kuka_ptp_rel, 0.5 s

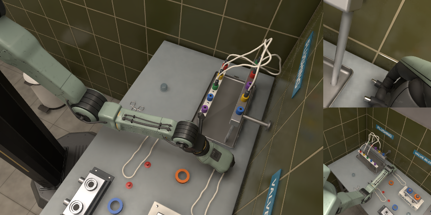R joints 24 32 67 5 -60 12, 761 -247 865, 12 17 -98, 84 -54 0, 1, tips 23 41 127, 25 68 130, 8 55 75, -13 52 66. Torso joints 678. Base. Camera 521 -584 1770, 4 55 -83, 100 -7 0

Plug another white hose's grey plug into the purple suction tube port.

PTP_REL {A1 0.41, A2 0.11, A3 2.31, A4 0.17, A5 -2.44, A6 -0.22}
GRIP(0.0)
